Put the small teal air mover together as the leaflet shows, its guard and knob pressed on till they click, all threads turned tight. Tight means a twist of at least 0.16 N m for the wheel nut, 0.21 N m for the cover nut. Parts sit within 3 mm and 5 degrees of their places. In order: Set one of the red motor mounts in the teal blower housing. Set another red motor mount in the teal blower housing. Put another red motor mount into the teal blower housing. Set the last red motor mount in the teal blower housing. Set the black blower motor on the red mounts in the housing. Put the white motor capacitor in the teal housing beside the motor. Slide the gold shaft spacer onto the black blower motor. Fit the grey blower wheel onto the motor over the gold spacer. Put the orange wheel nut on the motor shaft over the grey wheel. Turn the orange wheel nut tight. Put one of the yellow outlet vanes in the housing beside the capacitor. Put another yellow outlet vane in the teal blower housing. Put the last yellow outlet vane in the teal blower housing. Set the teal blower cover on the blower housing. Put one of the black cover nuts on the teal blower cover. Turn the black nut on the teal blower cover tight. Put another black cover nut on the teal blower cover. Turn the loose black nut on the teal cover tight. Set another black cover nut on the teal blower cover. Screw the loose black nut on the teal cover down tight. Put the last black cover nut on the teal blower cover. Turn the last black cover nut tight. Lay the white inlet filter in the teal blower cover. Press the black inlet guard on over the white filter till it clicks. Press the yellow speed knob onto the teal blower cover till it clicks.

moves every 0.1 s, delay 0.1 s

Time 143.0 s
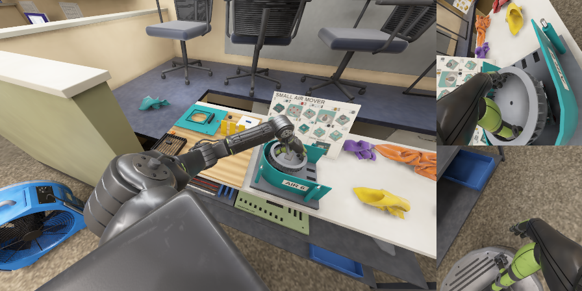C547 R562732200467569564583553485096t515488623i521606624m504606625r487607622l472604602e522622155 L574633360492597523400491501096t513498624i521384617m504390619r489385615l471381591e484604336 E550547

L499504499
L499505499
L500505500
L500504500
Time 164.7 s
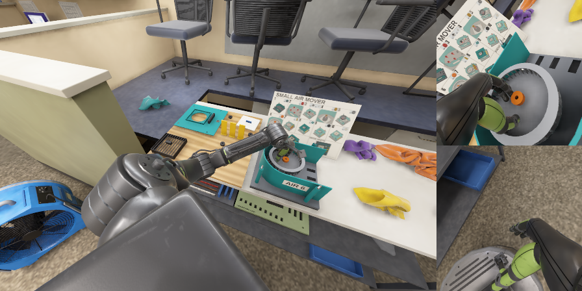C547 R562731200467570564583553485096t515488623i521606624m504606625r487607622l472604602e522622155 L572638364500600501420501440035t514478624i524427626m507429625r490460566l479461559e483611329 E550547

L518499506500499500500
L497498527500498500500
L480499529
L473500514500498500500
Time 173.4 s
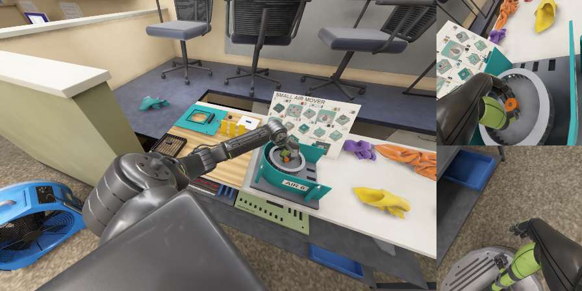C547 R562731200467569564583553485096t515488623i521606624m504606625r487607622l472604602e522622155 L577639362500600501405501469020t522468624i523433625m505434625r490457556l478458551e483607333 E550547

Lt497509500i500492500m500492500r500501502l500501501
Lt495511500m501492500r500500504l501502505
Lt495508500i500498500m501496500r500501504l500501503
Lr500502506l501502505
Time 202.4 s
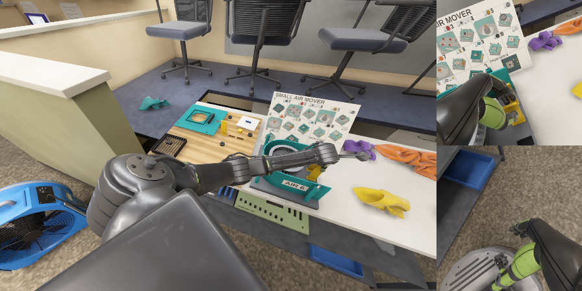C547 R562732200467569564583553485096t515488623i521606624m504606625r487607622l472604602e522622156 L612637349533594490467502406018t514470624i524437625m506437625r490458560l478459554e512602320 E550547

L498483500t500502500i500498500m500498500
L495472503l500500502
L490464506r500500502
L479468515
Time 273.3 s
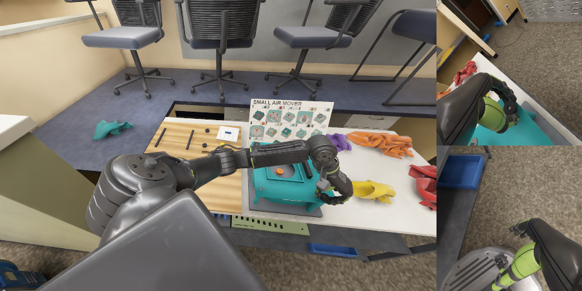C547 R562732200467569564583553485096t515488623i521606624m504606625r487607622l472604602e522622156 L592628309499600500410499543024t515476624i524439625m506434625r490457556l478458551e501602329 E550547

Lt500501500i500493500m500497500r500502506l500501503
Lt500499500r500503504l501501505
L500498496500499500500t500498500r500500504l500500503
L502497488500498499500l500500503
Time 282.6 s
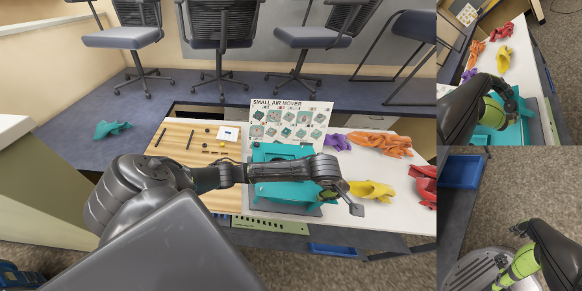C547 R562732200467569564583553485096t515488623i521606624m504606625r487607622l472604602e522622156 L592629310500600500403500475030t515471624i524424625m506429625r490460566l479461560e500610321 E550547

Lt501482494i499510499m500510497r500500497l500500498
Lt503470488i499516497m500515495l500500497
Lt503468485i499515496m499516493r500500497l501500497
Lt503467485i499512497m499518493r500500497
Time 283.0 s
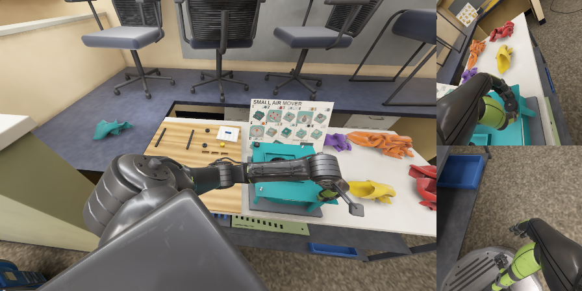C547 R562732200467569564583553485096t515488623i521606624m504606625r487607622l472604602e522622156 L592629310500600500403500475021t516468624i523432624m506431625r491460564l479461558e500610321 E550547

L501499500500501499500l501499497
L501499500500507499500r500500497
L501499500500513500500l500500498
L501499500500516500500r499500497l500500498
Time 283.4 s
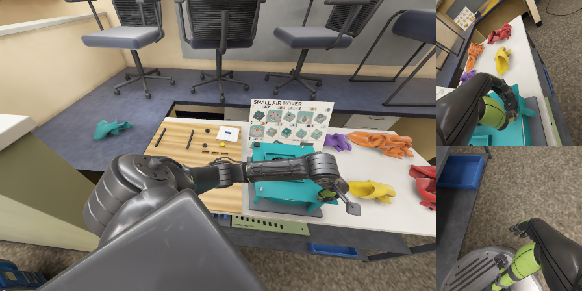C547 R562732200467569564583553485096t515488623i521606624m504606625r487607622l472604602e522622156 L592629310501600500402501481020t517467624i524432624m505432625r491460561l479460554e500610322 E550547

L501499500500516500500
L500499500500516500500
L500499499500517500500t498469486r500499498l500499498
L500499499500517500500
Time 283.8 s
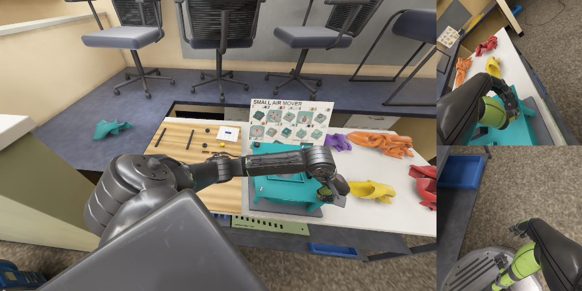C547 R562732200467569564583553485096t515488623i521606624m504606625r487607622l472604602e522622156 L591629310500600500400500501019t520467624i523433624m505433625r490460558l479460553e499608325 E550547

L500499499500517499500
L500499499500517499500t495470486r500499499l500499499
L500499498499517500500t493471486i499512496
L500499498499513500500
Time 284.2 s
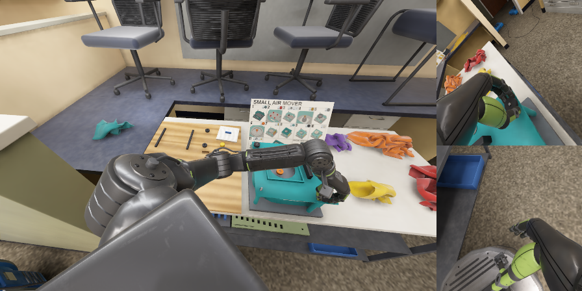C547 R562732200467569564583553485096t515488623i521606624m504606625r487607622l472604602e522622155 L591629311501600500404501528017t523465623i523432625m504434624r490459556l478459551e499605328 E550547

L500499498500509500500t490471486r500498499
L499499498500506500500
L499499498500506500500t489472486i499511497
L500499498500506500500
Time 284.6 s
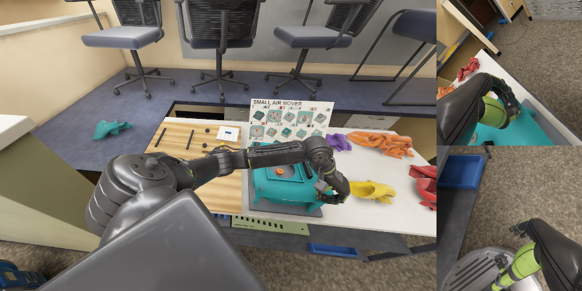C547 R562732200467569564583553485096t515488623i521606624m504606625r487607622l472604602e522622156 L591629310501600500408501539017t523465623i523433624m504434624r490457556l478458551e499603329 E550547

L500499498500507500500t488472486m502515494
L499499498500507500500
L500499500500499500500t486472486
L500499500500497500500
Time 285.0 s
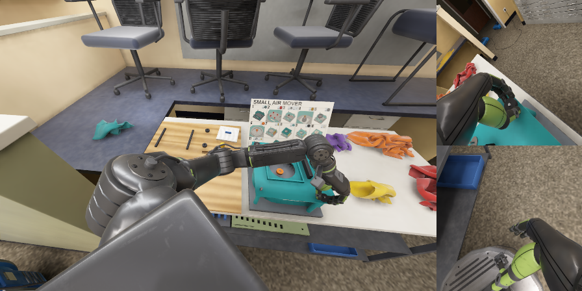C547 R562732200467569564583553485096t515488623i521606624m504606625r487607622l472604602e522622156 L591629311501600500411501546017t523465623i523433624m505434625r490457556l478458551e500603329 E550547

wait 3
Lt491474489i499509498m500513495
Lt494489497i500504499m500506498
Lt500501500i500499500m500499500
Lt500503500i500497500m500497500
Lt499504500i500495500m500495500
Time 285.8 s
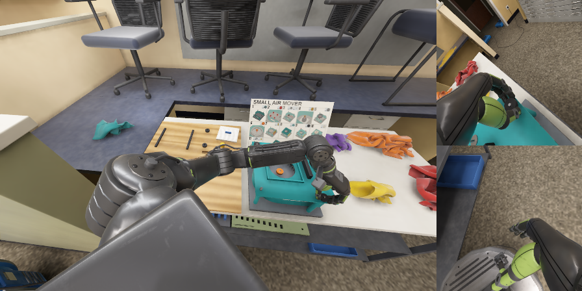C547 R562732200467569564583553485096t515488623i521606624m504606625r487607622l472604602e522622156 L592629311501600500410501543019t523467624i523432624m505433625r490457556l478458551e500603330 E550547

L499500500t495511500i500492500m501493500r500502504l500501503
Lt493513500i500496500m501495500
Lt494509501i500500501m501498501r500502507l501502506
L499498500t495504501i500502501l500501503
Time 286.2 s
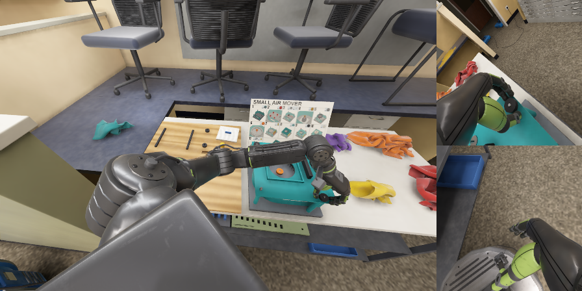C547 R562732200467569564583553485096t515488623i521606624m504606625r487607622l472604602e522622156 L591629311501600500410501544036t520476624i523425624m506426625r490458558l478459553e500603330 E550547

L499491500m500501500
L499482500t498503500i500497500m500497500r500500502l500500502
L495471505500499500500r500500502
L490464511500497500500t500502500
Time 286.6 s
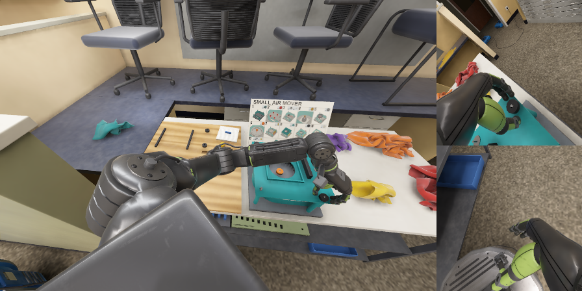C547 R562732200467569564583553485096t515488623i521606624m504606625r487607622l472604602e522622156 L591625310501600500410501544039t515481625i523427625m506426625r490459563l478460556e501602330 E550547

L481472521500491500500r500500502l500500502
L473487532500486500500
L467498538499483500500
L465501540499482500500l501500501
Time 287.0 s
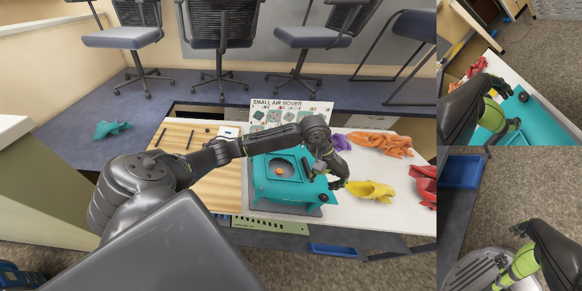C547 R562732200467569564583554485096t515488623i521606624m504606625r487607622l472604602e522622156 L586615317501600501407501536044t515483625i523424625m506423626r490459565l478461558e495599336 E550547

L465502541499482501500
L465503541500483501500
L465503541500483500500
L465503540500483500500
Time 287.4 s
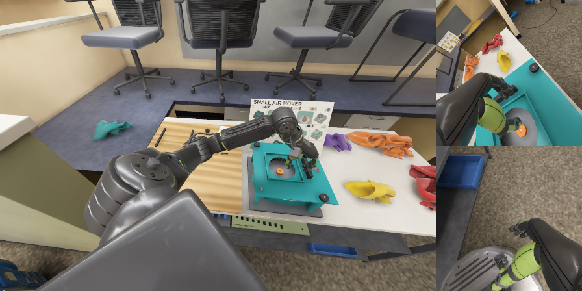C547 R562732200467569564583553485096t515488623i521606624m504606625r487607622l472604602e522622156 L571615334501600500400501510044t515483625i523424625m506423626r490459566l479461560e478600340 E550547

L465502541500483501500
L466502541500483501500
L466503541500483500500
L465503540500482500500
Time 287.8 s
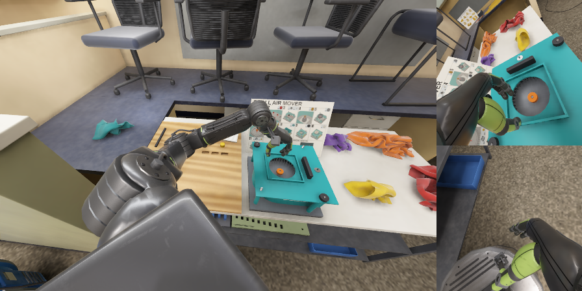C547 R562732200467569564583553485096t515488623i521606624m504606625r487607622l472604602e522622156 L556617352501600500401501484044t515483625i523424625m506423626r490459566l479461560e462598342 E550547

L465503540500482501500
L466503540500483501500
L466503541500483500500
L465503540500483500500
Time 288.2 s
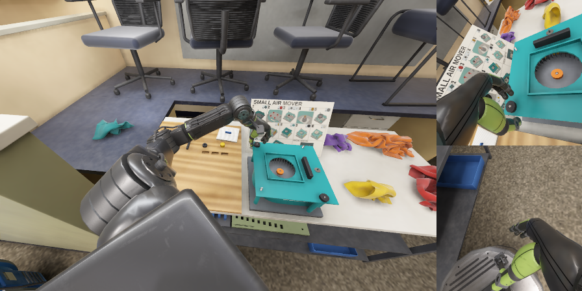C547 R562732200467569564583553485096t515488623i521606624m504606625r487607622l472604602e522622155 L542618369500600500409500459044t515483625i523424625m506423626r490459566l479461560e449594342 E550547

L465503540500482501500
L466502540500482501500
L466502540500483500500
L466502540501483500500
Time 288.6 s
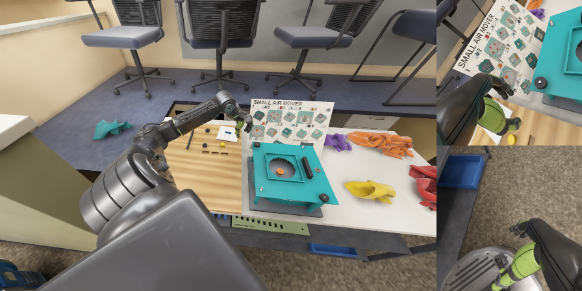C547 R562732200467569564583553485096t515488623i521606624m504606625r487607622l472604602e522622155 L527619386500600500422500437044t515483625i523424625m506423626r490459566l479461560e440590342 E550547

L466503540501483501500
L466503540500482501500
L467502540500482501500
L467501540501483500500
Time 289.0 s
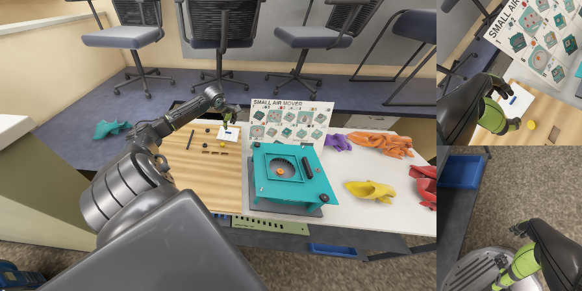C547 R562732200467569564583553485096t515488623i521606624m504606625r487607622l472604602e522622155 L510621406500600500443500418044t515483625i523424625m506423626r490459566l479461560e437587342 E550547

L466502540501483501500
L466502540500482501500
L468505538500482501500
L470509536501483501500
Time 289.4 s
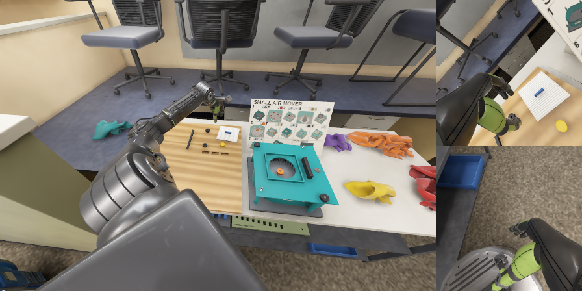C547 R562732200467569564583553485096t515488623i521606624m504606625r487607622l472604602e522622155 L495622423500600499467499406044t515483625i523424625m506423626r490459566l479461560e439586343 E550547

L476520529501486501500
L482531523501490500500
L490540513
L496543505501499501500
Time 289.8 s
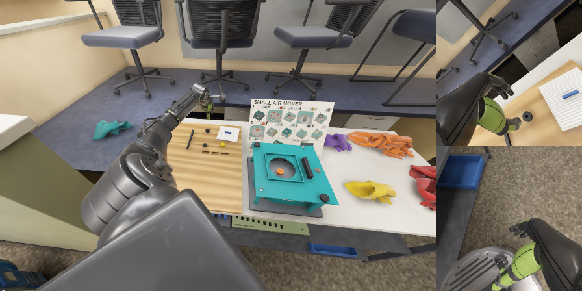C547 R562732200467569564583553485096t515488623i521606624m504606625r487607622l472604602e522622155 L484631436500600499487499401044t515483625i523424625m506423626r490459566l479461560e446587345 E550547

L500538501
L502528499
L501514499
L500505499
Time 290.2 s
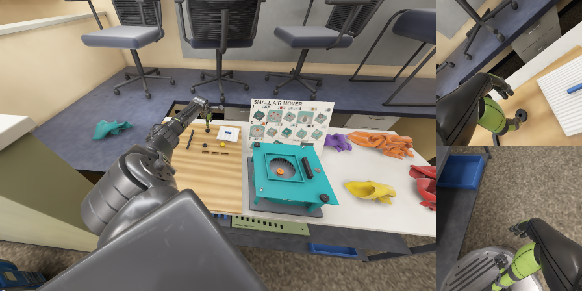C547 R562732200467570564583553485096t515488623i521606624m504606625r487607622l472604602e522622155 L482646438500600499488499401044t515483625i523424625m506423626r490459566l479461560e451592344 E550547

hold
hold
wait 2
L501498498
L502498498
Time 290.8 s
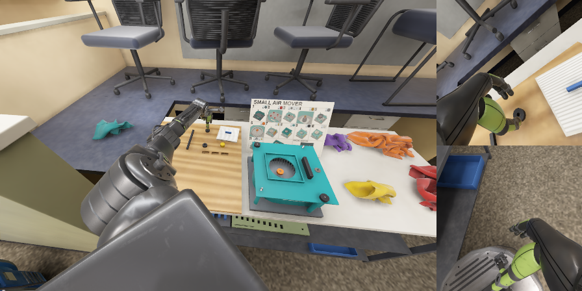C547 R562732200467570564583553485096t515488623i521606624m504606625r487607622l472604602e522622155 L482648438500600500488500401044t515483625i523424625m506423626r490459566l479461560e451592344 E550547

L501498498
hold
hold
hold
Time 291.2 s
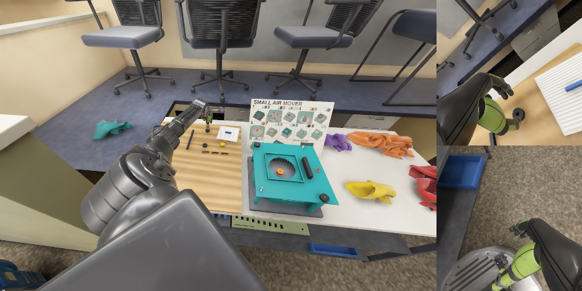C547 R562732200467570564583553485096t515488623i521606624m504606625r487607622l472604602e522622155 L482648438500600500488500401044t515483625i523424625m506423626r490459566l479461560e451592344 E550547

L497505497500499500500
L493513494501497499500
L495517495
L499517498t500494500i500505500m500506500
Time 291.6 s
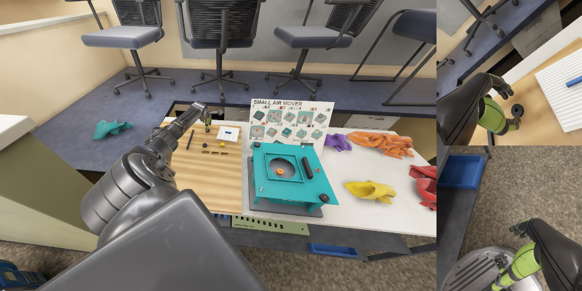C547 R562732200467569564583553485096t515488623i521606624m504606625r487607622l472604602e522622155 L480652436500600500491500400044t515483625i523424625m506423626r490459566l479461560e449594343 E550547

L501513499
L501509499t500494500m500506500
L501504500t500495500i500505500m500506500
Lt500495500i500505500m500506500
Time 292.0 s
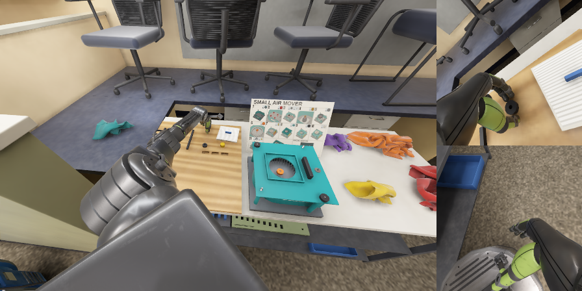C547 R562732200467569564583553485096t515488623i521606624m504606625r487607622l472604602e522622155 L481658436501600500491500400033t515477625i523429625m506430626r490459566l479461560e451596342 E550547

L500499499t500495500m500506500
Lt500494500i500505500m500506500
Lt500499499i500505500m500501499
Li500505500
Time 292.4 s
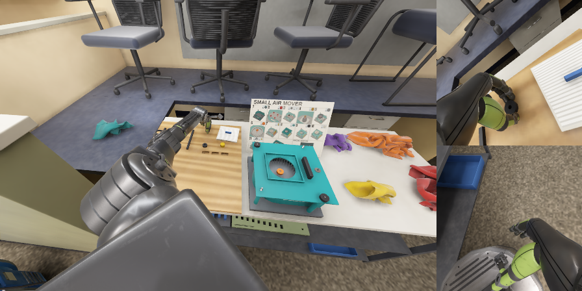C547 R562732200467569564583553485096t515488623i521606624m504606625r487607622l472604602e522622155 L481658436501600501491501400025t515474625i523434625m506434626r490459566l479461560e451596342 E550547

Lt500500499i500505500
Lt500497500i500500499m500502500
Lt501490498i500502499m500504499r500500499l500500499
Lt501484496i499504498m500507497r500500497l500500497
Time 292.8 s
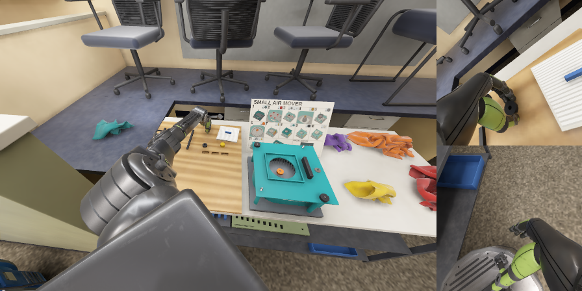C547 R562732200467570564583553485096t515488623i521606624m504606625r487607622l472604602e522622155 L481658436501600501491501400024t515475625i524438625m506434626r490459566l479461560e451596342 E550547

L500497500t502482495i499507498m500508497
L500489500t501484496m499509497r500500497
L500478499r499500497l501500498
L501465499l501499498
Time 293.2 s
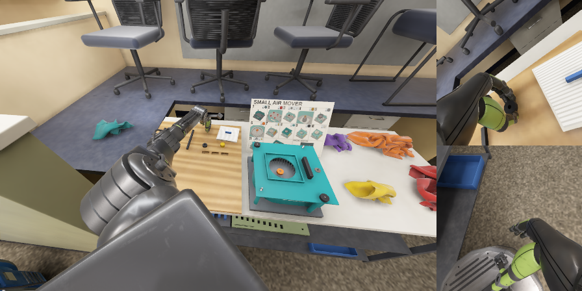C547 R562732200467570564583553485096t515488623i521606624m504606625r487607622l472604602e522622155 L480655436501600501491501400021t515472624i524438625m506434625r491459563l479461557e451595342 E550547

L501455499r500500497l501499498
L505449497r500499497l500500498
L511449494
L522454489499502500500r500499497l500500498
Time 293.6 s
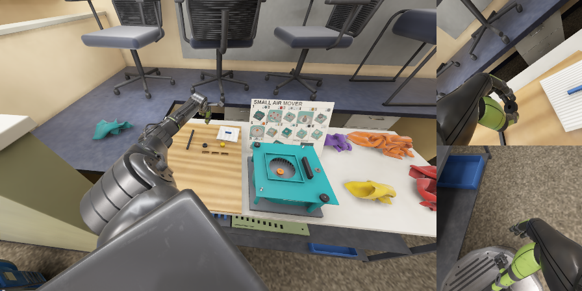C547 R562732200467569564583553485096t515488623i521606624m504606625r487607622l472604602e523622155 L482636436500600501491501400020t515472624i524438625m506435626r490459559l479460554e445591343 E550547

L532462483499504500500
L541474479500506500500
L545484476500507500500m500509496r499499498l500499499
L547491475499507500500
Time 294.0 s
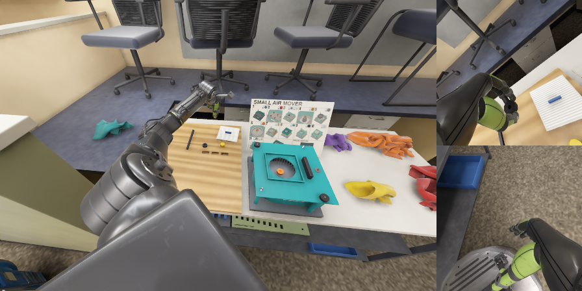C547 R562732200467569564583553485096t515488623i521606624m504606625r487607622l472604602e522622155 L496622428500600501484501401020t515472624i524438625m506435626r490458557l479460552e445588345 E550547

L548494475499506500500e519505502
L548496475500506500500e521505502
L548496474500506500500
L548496474500506500500
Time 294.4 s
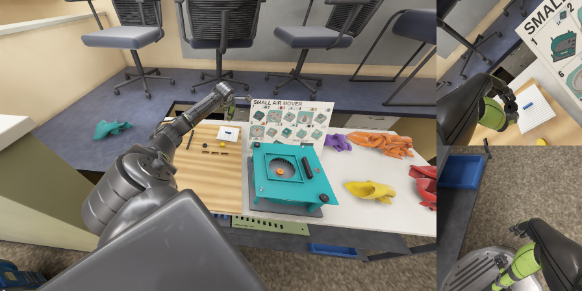C547 R562732200467570564583553485096t515488623i521606624m504606625r487607622l472604602e522622155 L516621418500600500475500403020t515472624i524438625m506435625r489458556l478459552e453591345 E550547

L548495474500506500500
L548495474500506500500
L548495474500506500500
L548496474500506500500
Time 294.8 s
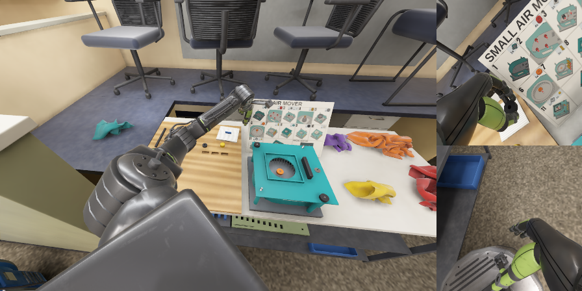C547 R562732200467570564583553485096t515488623i521606624m504606625r487607622l472604602e522622156 L536619407500600500467500406020t515472624i524438625m506435625r489458556l478459552e465594345 E550547

L547496474500506500500
L547496474500507500500
L547495474500507500500
L547495475500506500500
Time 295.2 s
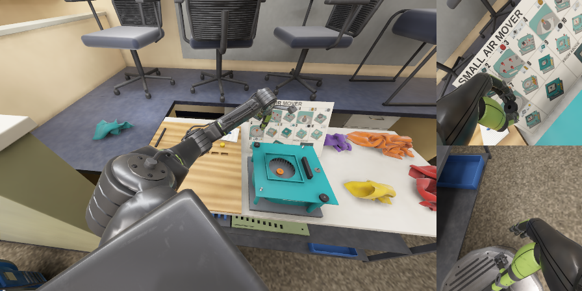C547 R562732200467569564583553485096t515488623i521606624m504606625r487607622l472604602e522622156 L554619398500600500459500409020t515472624i524438625m506435625r489458556l478459552e479595343 E550547

L547496475500506499500
L547496474501506499500e534492493
L547495474501506500500
L546495475500506500500
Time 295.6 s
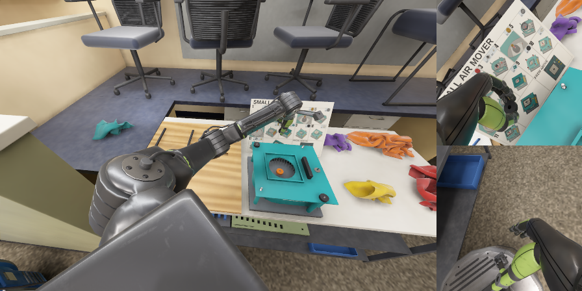C547 R562732200467569564583553485096t515488623i521606624m504606625r487607622l472604602e522622156 L577617386500600500450500413020t515472624i524438625m506435625r489458556l478459552e494592340 E550547

L546496475500506500500
L542501477500505499500
L535506480501505499500
L520513488
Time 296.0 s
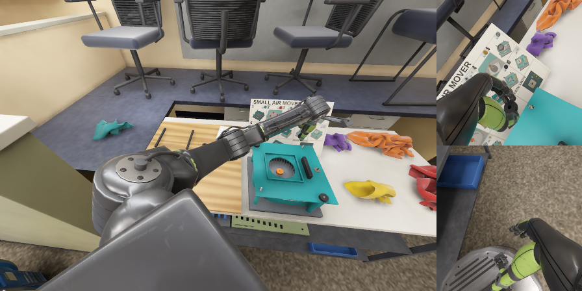C547 R562732200467569564583553485096t515488623i521606624m504606625r487607622l472604602e522622156 L596617376500600500443499418020t515472624i524438625m506435625r489458556l478459552e510587334 E550547

L507517495
L500512499
L498504500
hold
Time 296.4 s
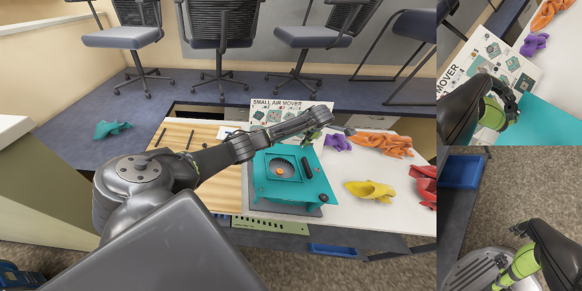C547 R562732200467569564583553485096t515488623i521606624m504606625r487607622l472604602e522622156 L600623374500600500442500418020t515472624i524438625m506435625r489458556l478459552e514588331 E550547

hold
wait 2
L498499500
L497499500
hold
